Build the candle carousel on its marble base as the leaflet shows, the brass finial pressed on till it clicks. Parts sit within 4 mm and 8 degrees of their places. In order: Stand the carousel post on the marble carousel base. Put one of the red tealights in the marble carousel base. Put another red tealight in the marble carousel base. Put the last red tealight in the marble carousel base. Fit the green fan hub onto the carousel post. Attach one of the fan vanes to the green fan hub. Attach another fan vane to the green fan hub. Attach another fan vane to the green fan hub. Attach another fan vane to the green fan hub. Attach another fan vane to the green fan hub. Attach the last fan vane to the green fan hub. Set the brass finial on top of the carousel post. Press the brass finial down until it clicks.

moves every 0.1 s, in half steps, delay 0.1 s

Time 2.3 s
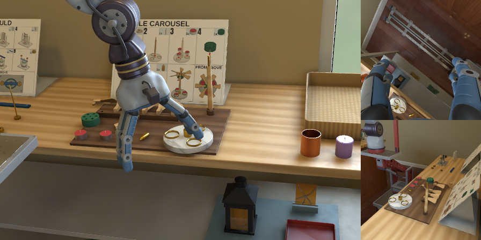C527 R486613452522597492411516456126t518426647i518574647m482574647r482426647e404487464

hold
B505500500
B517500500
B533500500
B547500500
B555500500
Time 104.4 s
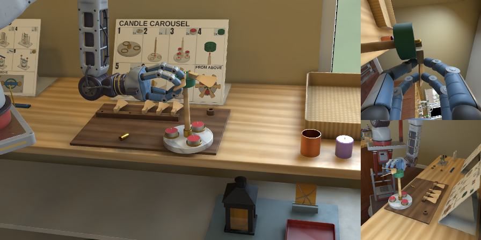C527 R493624555596491473489401493011t518486646i518513647m482508647r482491647e436535577

Rt500499500m500501500
Rt500499500i500501500m500501500r500499500
Rt500497500i500502500m500503500r500498500
Rt500494500i500506500m500508500r500492500
Rt500491500i500508500m500513500r500488500
hold
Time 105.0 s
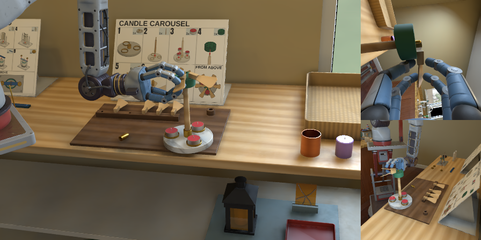C527 R493624555596492473489401493021t518481646i518518647m482513646r482486647e436535577

Rt500497500m500507500
Rt500501500
hold
Rm500501500
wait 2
R482500506
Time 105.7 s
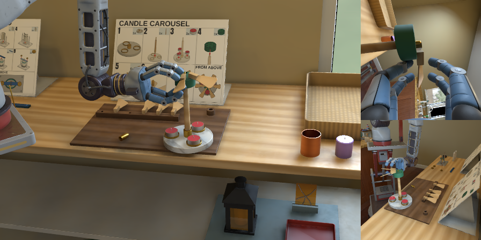C527 R493624555596492473489401493030t518477646i518523647m482523647r482477647e436535577

R465498510
R450490515
R445482519502500501500t500501500i500498499m500498500r500502499
R442480543505502512500t500502500i500495499m500496500r500505499
R449482566508506528500t500505498i500490497m500492497r500509497
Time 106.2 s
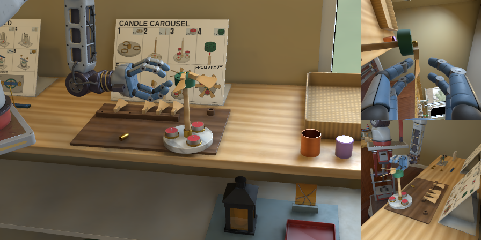C527 R481621561596495473493401492027t518478646i518521646m482521647r482479646e423530582

R457492584514510546500t500500501i500499500m500499500r500501500
R467504588522510558500t500499501i500503501m500502501r500497501
R480514585526510565500
R492518577528506566500
R507526569531504566500
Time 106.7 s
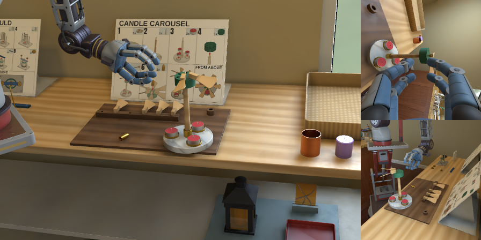C527 R473624582584546470539412474026t518479647i518521647m482521647r482480647e411506574

R516532561532500564500
R526538556536496562500
R529542549539492559500
R532552546541486556500
R532560546545480552500
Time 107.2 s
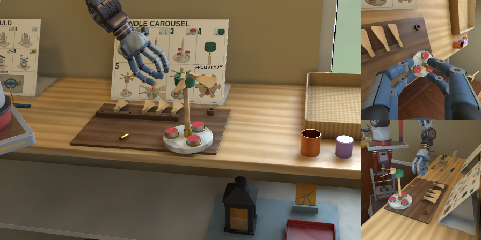C527 R477634596551585491575451456026t518479647i518521647m482521647r482479647e420498563

R535568545549470542500
R530574544546462532500
R521572537540466524500
R518562531535474514500
R518556528530480508500
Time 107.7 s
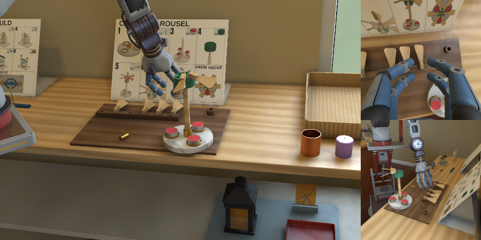C527 R483651610519592535595492469026t518479647i518521647m482521647r482479647e441508557

R515552523525486505500
R510542516517492504500
R505526507510496503500
R502512501
R501504498
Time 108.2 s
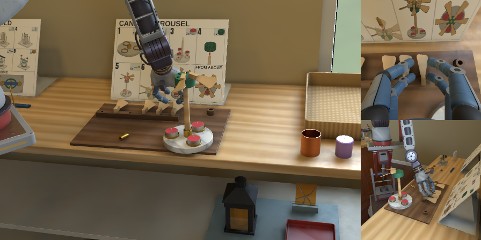C527 R485661615512585551597500477026t518479647i518521647m482521647r482479647e450520557

hold
hold
R498502499
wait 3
R503516497500498500500t500501500i500499500m500499500
R505530494t500505498i500493498m500493498r500506498
